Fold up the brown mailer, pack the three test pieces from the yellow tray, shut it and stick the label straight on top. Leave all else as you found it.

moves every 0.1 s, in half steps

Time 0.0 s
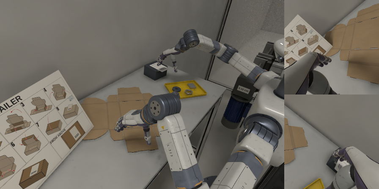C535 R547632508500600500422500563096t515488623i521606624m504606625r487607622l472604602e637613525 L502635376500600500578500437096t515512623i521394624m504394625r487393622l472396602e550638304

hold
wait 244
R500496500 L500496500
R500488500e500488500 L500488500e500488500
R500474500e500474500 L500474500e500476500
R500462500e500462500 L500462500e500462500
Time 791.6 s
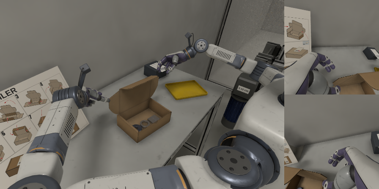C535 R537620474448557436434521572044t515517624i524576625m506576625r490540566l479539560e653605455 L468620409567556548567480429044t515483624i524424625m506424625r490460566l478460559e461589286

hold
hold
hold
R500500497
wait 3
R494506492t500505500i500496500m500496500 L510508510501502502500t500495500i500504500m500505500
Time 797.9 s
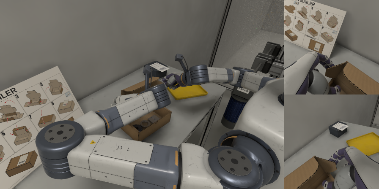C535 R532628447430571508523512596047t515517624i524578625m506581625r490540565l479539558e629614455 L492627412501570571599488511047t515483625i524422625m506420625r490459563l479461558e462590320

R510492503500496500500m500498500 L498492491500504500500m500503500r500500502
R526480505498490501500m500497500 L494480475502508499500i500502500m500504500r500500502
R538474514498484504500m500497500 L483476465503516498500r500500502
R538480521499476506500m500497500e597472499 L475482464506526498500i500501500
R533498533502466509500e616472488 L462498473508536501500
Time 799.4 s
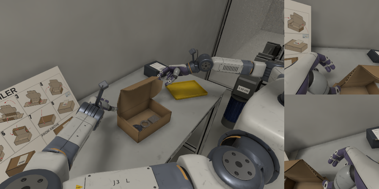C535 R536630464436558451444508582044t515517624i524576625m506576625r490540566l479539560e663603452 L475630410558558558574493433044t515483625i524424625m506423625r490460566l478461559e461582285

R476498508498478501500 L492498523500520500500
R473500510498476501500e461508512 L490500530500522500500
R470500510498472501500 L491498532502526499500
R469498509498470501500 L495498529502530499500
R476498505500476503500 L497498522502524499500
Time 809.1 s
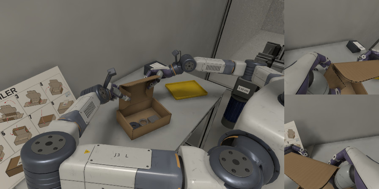C535 R515629450445559441431508572005t515534624i524554625m507554624r490543555l478542551e642605457 L489630430573557537550493414042t514487624i523430625m506430625r490460566l479461559e460587309

L509498508i500505500m500505500e501490512
L509496508i500505500m500505500e501492512
L507498510i500505500m500505500e501496512
L506500508i500505500m500505500e501498512
L503498508i500505500m500500499e502496509
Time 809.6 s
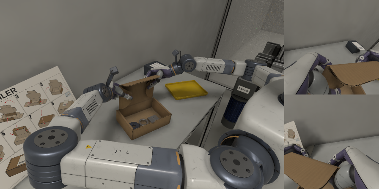C535 R515629450445559441431508572005t515534624i524554625m507554624r490543555l478542551e642605457 L491629432573557537550493414035t513487624i524437626m506436626r490460566l479461559e460586312

L502498506i500505500m500499500e500498507
L502498506t502495500i500501500m500501500e502498509
L502498506t502488499i500502499m500505499r500500499l500500499e500500507
Rt504514496m499495498 L501498504t502482498i499505498m500508498r500500497l500500497e501500504
Rt505515495i498491496m499494497 Lt502481497i499507497m500508497e501498504
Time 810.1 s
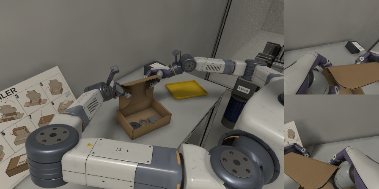C535 R515629450445558441431508572006t515534624i524554625m506554625r490543555l478542551e642605457 L492629433573557537550493414021t515477624i523442625m506440624r490460564l479461558e460585313

Rt504513496i498492497m499495498 L498498501t502487497i499507497r500500497l501499497
Rt504511497i499493498m499497499 Lt500494499i499508498m500507498r500500497l501499498
Ri499494498 Li499506499r500500497l501499498
Lm499505499r500500497l500500498
Rm500497498 Lt499495499i500505499m499505499r500500497l500500498
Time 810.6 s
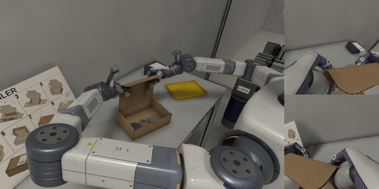C535 R515629449445558440431508572006t516533624i524554625m506554625r490543555l478542551e642605457 L491629434573557538550493414010t515472623i523447624m506446623r490460560l479460554e460585313

Lt499494499i500505499l500500498
Rt503512496i498493497 Li500505499m500505499r500499497l500499498
Rt503514495m500496498 Lt500494499i499505499m500505499
Rt503515495i498492497m500495498 Lt500493499i499505499m500505499l500499499
Rt503514496i498493497 Lt499495499i499504499m500504499r499499499
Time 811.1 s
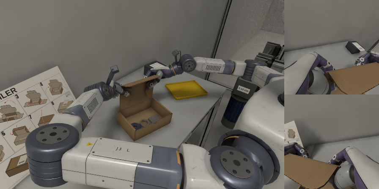C535 R515629449445559440431508572006t515534624i523554625m506554625r490543555l478542551e642605457 L491629434573557538550493414005t515470623i523450624m506449624r491459557l479459552e460585313

R506498501500504500500t501506498i499497499m500498499 L501498494500498500500t500498499i500501499m500501499
R512496499498508501500t500499500i500501500m500501500 L502500486499496498500t500501500i500499500m500499500r500500501
R516496498498512501500t500497500i500503500m500503500 L500500480499494498500t500503500i500497500m500497500r501501501
R517496500498512501500t500496500i500505500m500504500 L499502478499492498500t500504500i500496500m500496499
R518498501498508501500t500489500i501515500m500513500r500499502l500499501 L493500480t501512500i501483500m500481499r500500502l500502502
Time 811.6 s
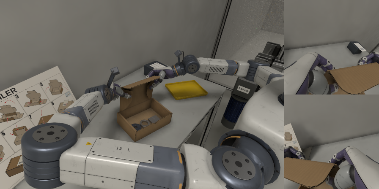C535 R518628449440557444436508577016t515528624i523559625m506559625r490543555l478542551e645605457 L491629430572556541554492416017t514475624i524444625m506443625r491459558l478459552e460582311

R520502507t500490500i500514500m500514500r500498506l501498505 L487502480t501523500i501473500m500472499r499501502l500501503
R524502512t500491500i500509500m500512499r500499504l500499503 L483502480t502524499i500472498m500472499r499501506l500501503
R525502514i500502500m500504500r500498506l501499505e528488497 L480502480t501520499i499483500m500487501l501501505
R540502523t500499500m500499500r500499505l501499504e538484494 L468502471t501507499i499496500m500498501
R557500535501500502500t500503500m500497500e556482488 L449502456501498502500t501496501i500502501m500503501r500500502l500501504
